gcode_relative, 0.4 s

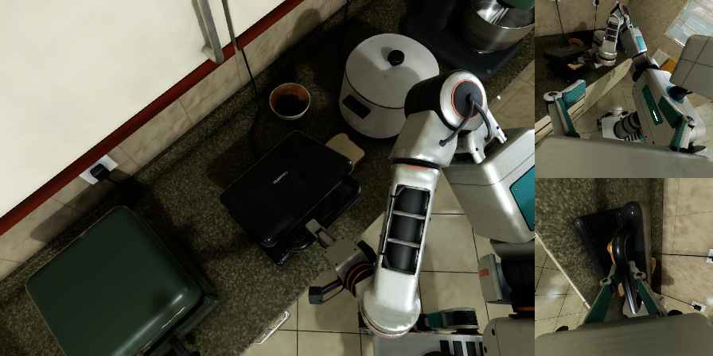R 461 -369 211, 38 -61 -69, 49 -50 71, 21. L 390 72 510, -38 -82 -44, -92 32 21, 144. Camera 506 -191 989, 8 -37 -93, -100 -4 -8

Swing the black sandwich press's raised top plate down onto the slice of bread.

T1 G91 G1 X-15.6 Y14.1 Z-77.4 A-0.7 B2.1 C-2.5 S14.9
